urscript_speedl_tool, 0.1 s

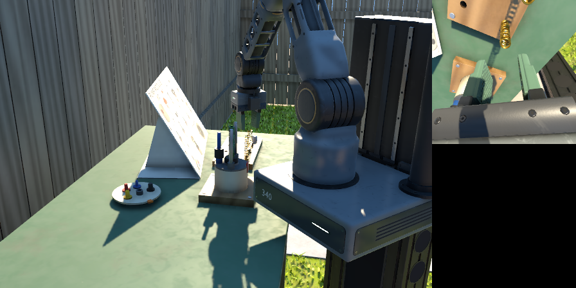R 98 416 1336, 0 100 0, 93 0 37, 37. Base. Camera 561, 0 34 94, 100 0 0

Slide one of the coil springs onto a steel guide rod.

speedl(in_tool([0.009, 0.007, 0.014, 0.00, -0.07, 0.09]), a=5)
rq_move(153)
set_base([0.000, 0.000, 0.00])
